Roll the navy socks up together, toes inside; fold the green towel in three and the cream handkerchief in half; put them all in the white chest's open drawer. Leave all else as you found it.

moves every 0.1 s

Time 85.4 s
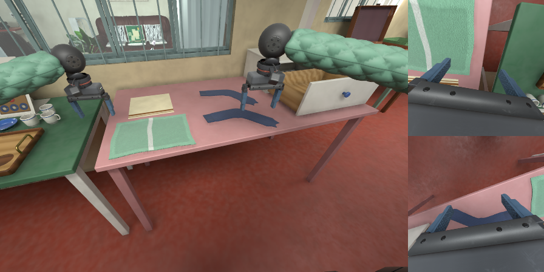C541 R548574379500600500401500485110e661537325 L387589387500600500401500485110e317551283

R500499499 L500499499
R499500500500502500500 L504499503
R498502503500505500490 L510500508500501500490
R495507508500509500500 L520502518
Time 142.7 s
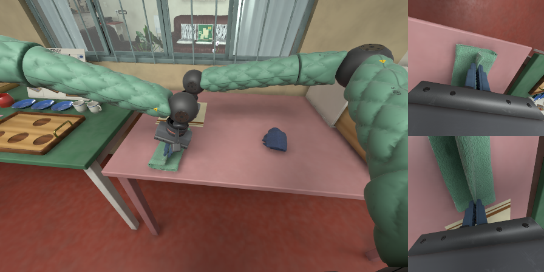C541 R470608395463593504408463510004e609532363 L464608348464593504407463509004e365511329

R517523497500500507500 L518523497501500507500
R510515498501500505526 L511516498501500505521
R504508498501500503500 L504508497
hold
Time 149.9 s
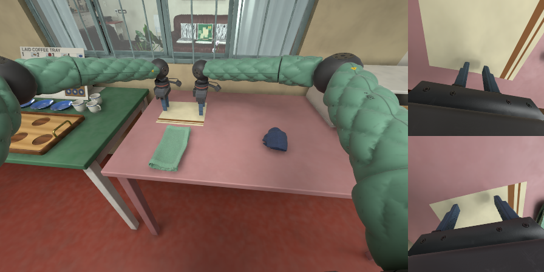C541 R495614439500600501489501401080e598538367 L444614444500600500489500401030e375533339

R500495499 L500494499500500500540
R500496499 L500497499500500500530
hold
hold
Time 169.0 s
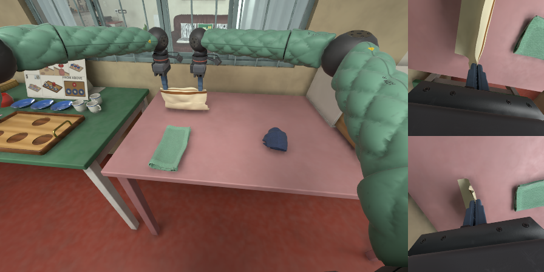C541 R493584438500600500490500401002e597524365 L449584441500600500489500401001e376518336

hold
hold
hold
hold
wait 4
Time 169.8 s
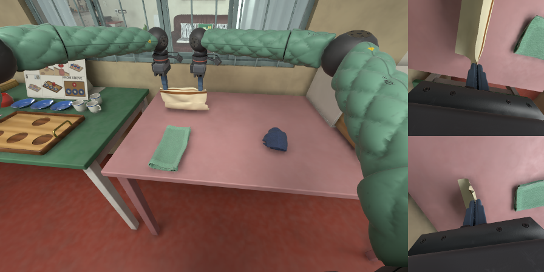C541 R493584438500600500490500401002e597524365 L448584441500600500489500401001e376518336

hold
hold
R500493499 L500493499e508502504
R500486499 L500486499e509499504
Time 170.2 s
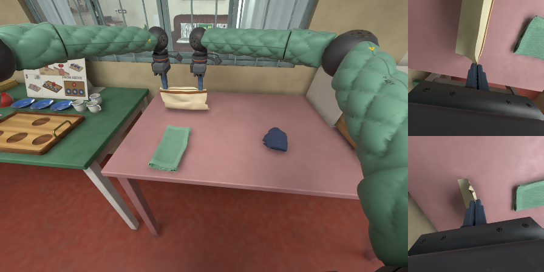C541 R493583438500600500490500401002e597524365 L448583441500600500489500401001e376517336

R500476499e491492501 L500476499e510496504
R500468498 L500469497e509494503
R500460494 L501461493500499500500e507490500
R502458489500498500500 L503458486500498500500e504487497
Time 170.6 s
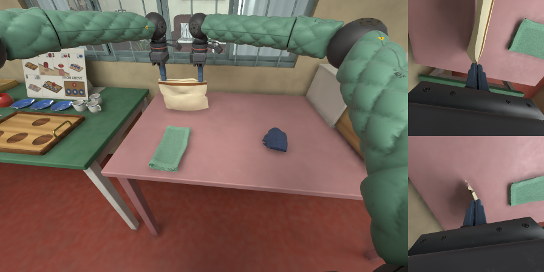C541 R493570437500600500490500401002e597518363 L449570440500600500490500400001e377512334

R505460483500495500500 L506461476500496500500e499486494
R508464476500493500500 L509463467500493500500e494484490
R509468469500492500500 L511468457500491500500e490484488
R510471465500490500500 L513471451500490500500e488484486
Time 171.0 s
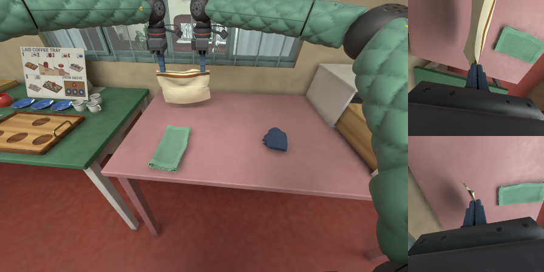C541 R496557427500600501500501400002e602511360 L453556425500600500500500400001e372502328

R512472463500489500500 L514472448500490500500e488484485
R511473463499490500500 L514473449500490500500e490485486
R512472463499490500500 L514473449499490500500e491484485
R511473463499490500500 L514473449499490500500e493484486
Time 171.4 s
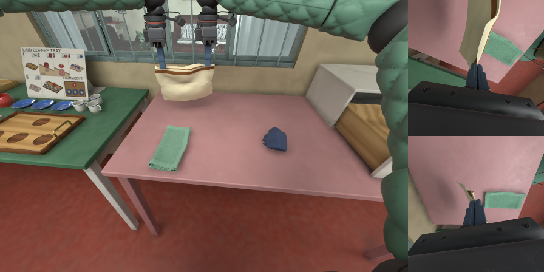C541 R501546412500600500515500401002e612507355 L458546405500600501514501401001e365493320

R511473463500490500500 L514473449499489499500e493484485
R511472463500489499500 L514473448500489499500e494483485
R511473463500489500500 L514473448500490500500e496483485
R511473464499490500500 L514473449499490500500e498483486
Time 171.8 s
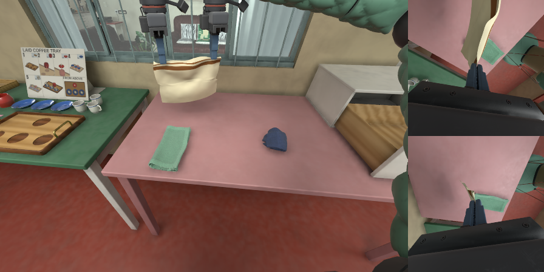C541 R506535398500600501529501404002e620503349 L464535384500600501529501404001e362484311

R510476467499491500500 L512476454499491500500e499485487
R508480472499492500500 L510479462499492500500e500487490
R506485480500494500500 L507485472499494500500
R503489487500496500500 L505489481500496500500
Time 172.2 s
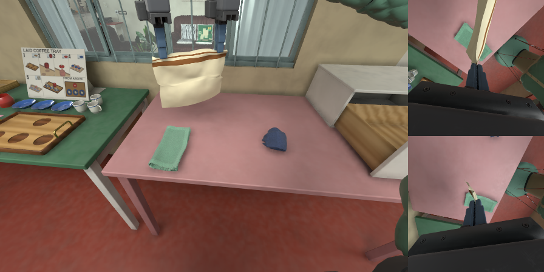C541 R509528388499600501539501408002e625501345 L468528371499600500538501408001e360477305

R501495493 L502495490
hold
R499498498
hold
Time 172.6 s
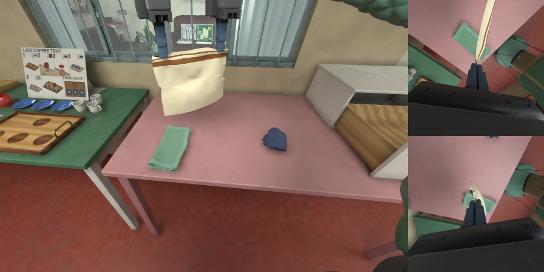C541 R510527387500600500540500408002e625501345 L469527369499600501539501408001e360476304

hold
hold
hold
hold
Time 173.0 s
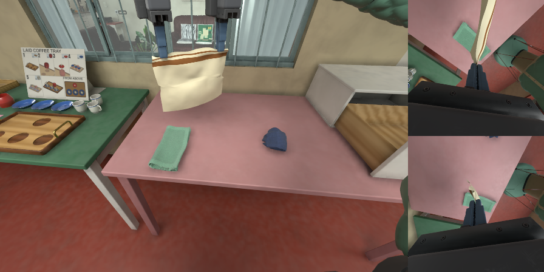C541 R510527387500600500540500408002e625501345 L469527369499600501539501408001e360476304

hold
hold
R499498498 B500499500
B500495498
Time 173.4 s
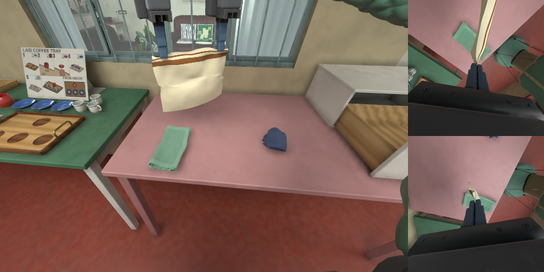C541 R510527387500600500539500408002e625500345 L469527369500600501539501408001e360476304

B500489495
L501498499500499500500 B500482491
L503498499 B500476488
B500470485
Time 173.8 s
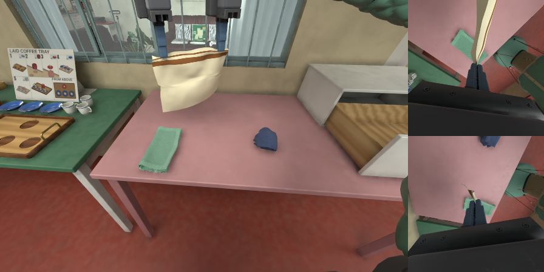C541 R510527387500600500539500408002e624501345 L469527369500600500540501408001e359476303

B500465483
B500459480
B500454477
R502499499 L502499499 B500450475
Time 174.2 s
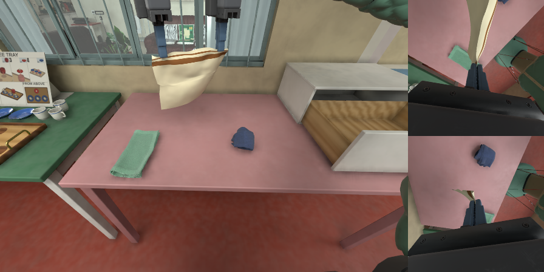C541 R510527387500600500539500408002e622500345 L469527369500600501540501408001e357476302

B500445473
B499443471
B499440469
B499437468
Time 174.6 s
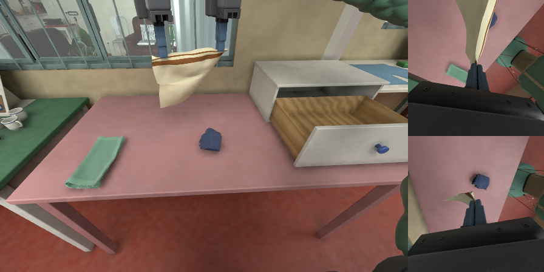C541 R510527387500600500540500408002e621501345 L469527369500600500540501408001e356476302

B499433467
B499433467
B499432466
B499431466
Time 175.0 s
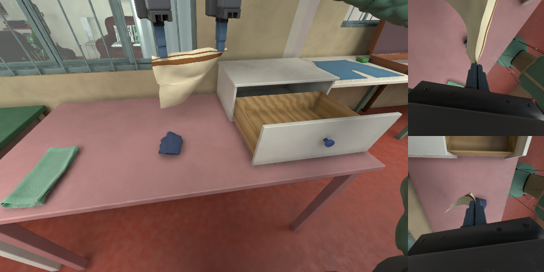C541 R510527387500600500540500408002e620500345 L469527369500600500540501408001e356476301

B499432466
B499434467
B499434467
B499436468
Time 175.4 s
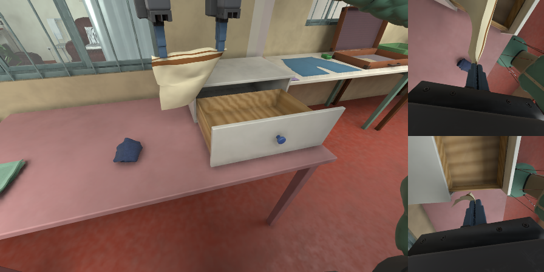C541 R510527386499600500540500408002e620500345 L469527369500600500540501408001e356476302

B499438469
B499441470
B500444472
B500448474
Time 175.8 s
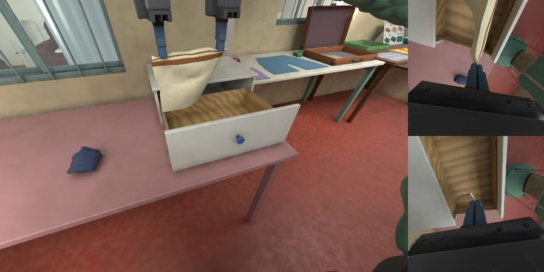C541 R509527387499600500540500408002e621500345 L469527369499600500540501408001e356476302

B500454477
B499459479
B500463482
B500469485
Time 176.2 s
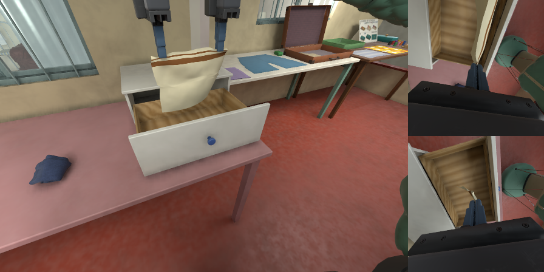C541 R509527387499600500540500408002e622500345 L468527369500600501540501408001e357477303

B500475487
B500481490
B500486493
B500492497
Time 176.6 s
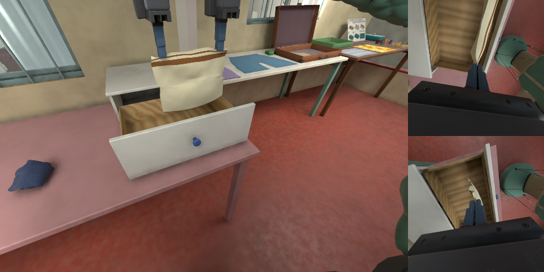C541 R509527387499600500540500408002e623500345 L468527369499600500540501408001e359477303

hold
hold
hold
L501499499500501500500
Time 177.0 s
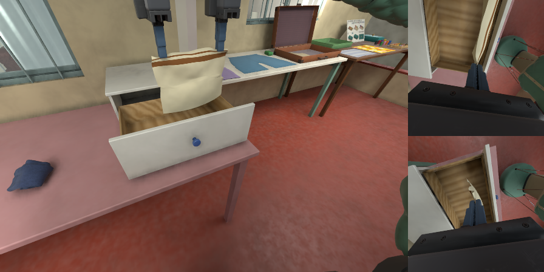C541 R509527387500600500540500408002e625500345 L469527369500600500540501408001e360477304

hold
hold
hold
hold
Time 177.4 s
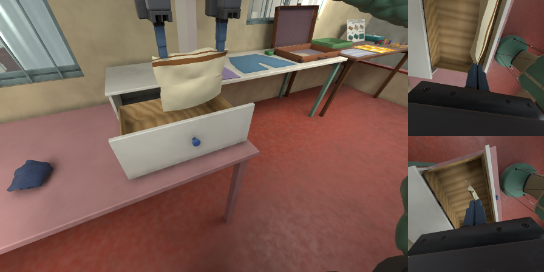C541 R510527387499600500540500408002e625501345 L469527369500600500539501408001e360477304

hold
hold
hold
hold
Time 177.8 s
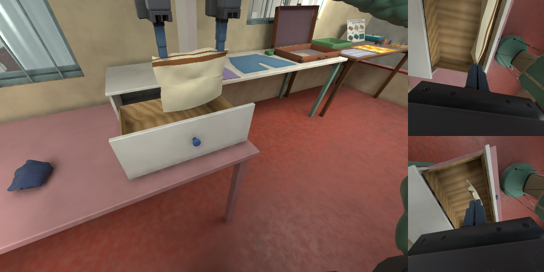C541 R510527387500600500540500408002e625501345 L469527369500600500539500408001e360477304

hold
hold
R497503502 L497503502
R493508506499500500500 L493508505499500500500
R487516512499500499500 L488516511498499499500
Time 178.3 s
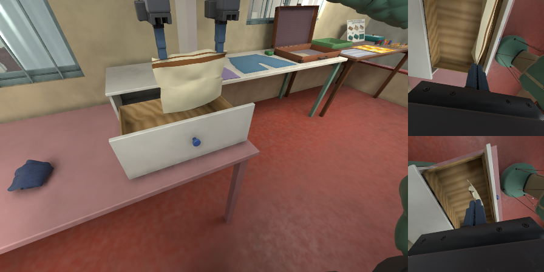C541 R509529388499600500540500408002e624501346 L468529370499600500540500408001e360478305

R482523518498499499500 L483523517
R479530522498499498500e475513520 L479530521498499498500
R479535524497499499500e474515520 L479535521497499498500
R481538520498499499500 L482539519
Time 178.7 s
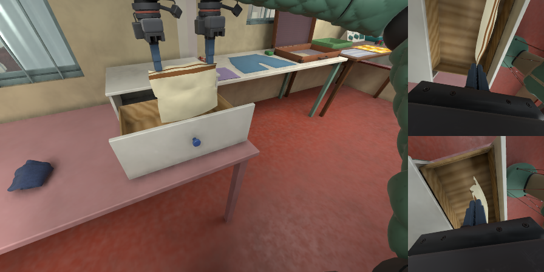C541 R501541397502600496541496409002e616506352 L460541379502600496541496409001e356486308

R486540515498500499500 L487539514498500499500e496524513
R493540508498500499500 L493540507498500499500e498522513
R498540502498500499500 L497541502498500499500e499522513
R501539496498500499500 L501539496498500499500
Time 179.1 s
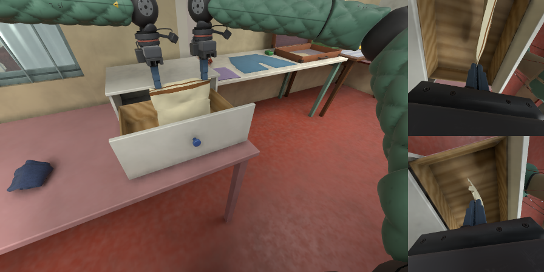C541 R497556401503600493541492409002e612513356 L457556383503600493541493409001e354494311

R503536491498500499500 L504535491497500499500
R506531486497500499500e504517503 L507531485497500498500
R508527482497500499500 L508527482497500498500
R510524479497500499500 L509525479
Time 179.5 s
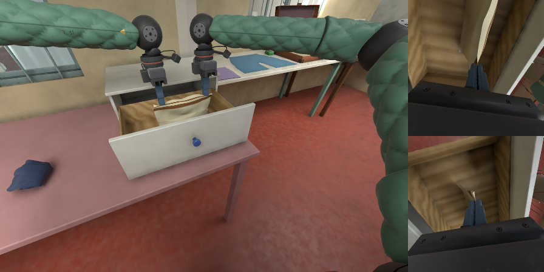C541 R499572396505599489541488410002e615519357 L459572378505599489541488410001e352501313

R510524477497500498500 L510524478498500499500e502512508
R510523477 L510523477498500499500
R509522478498500499500 L509522478497500499500
R509521480 L508521480
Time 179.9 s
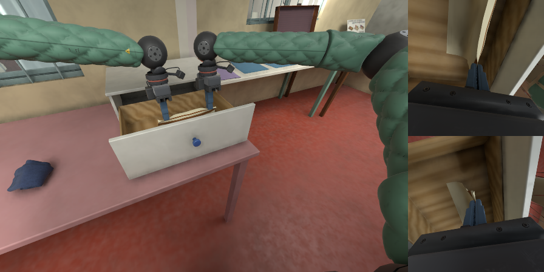C541 R504582388506599486541485410002e620524356 L463582369506599486541484410001e352504315

R507517484498500499500 L507517484499500499500
R505512488e503507500 L505512488499500499500
R503507492e500504501 L503507491
R501502495 L501502495
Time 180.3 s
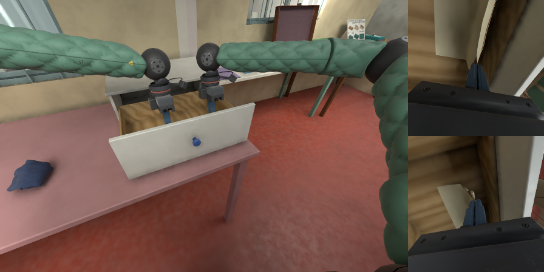C541 R506588383507599484541483410002e622526355 L465588364507599484541483410001e351507316

hold
L500499499
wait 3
R501499499 L501499499
hold
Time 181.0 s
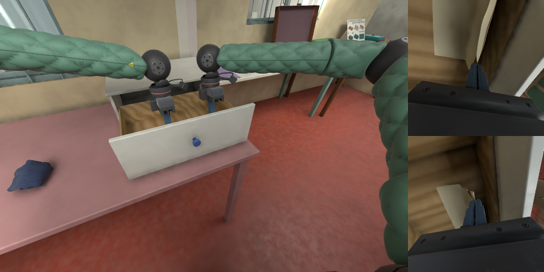C541 R506589382507599484541483410002e623527355 L465589364507598484541483410001e352507316

R501499500
hold
R500498499 L500498499
hold
R499499500 L500500501
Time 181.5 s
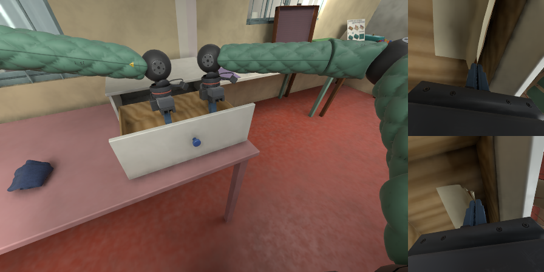C541 R506589383507599484541483410002e623527355 L466589364507598484541483410001e352507316

R498502503 L498502504
R497507508499500500500 L496506509499500500500
R495512513498500499500 L494511514499500499500
R493516517 L493517519498500499500e505515510
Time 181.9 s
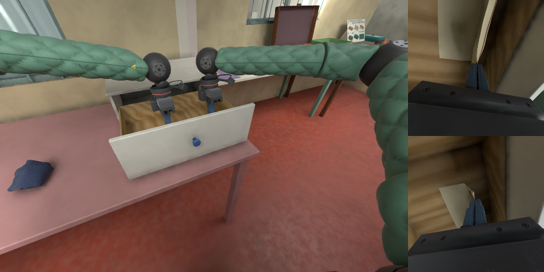C541 R505593387508598483541481411002e621529356 L464592369508598483541481411001e352510318

R491519520498500499500 L491520523498500499500
R491520521498501499500e480512512 L492521523498500499500
R492521521498501499500e479512512 L492520522498500499500
R493520520499500499500e478513512 L492521521
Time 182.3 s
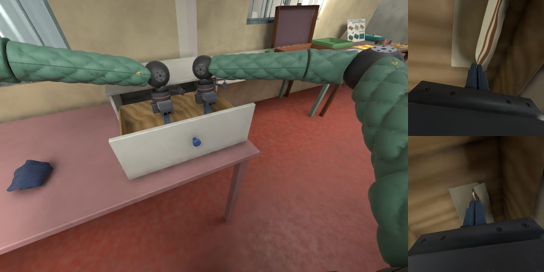C541 R501601396509597479540478411002e614532360 L461601379509597480541478412001e354515321

R493521519498500499500e480515511 L492521520499500499500
R493519516 L493519517498500499500
R494518514499500499500 L493517515498500499500
R495513512499500499500 L495514513499500499500
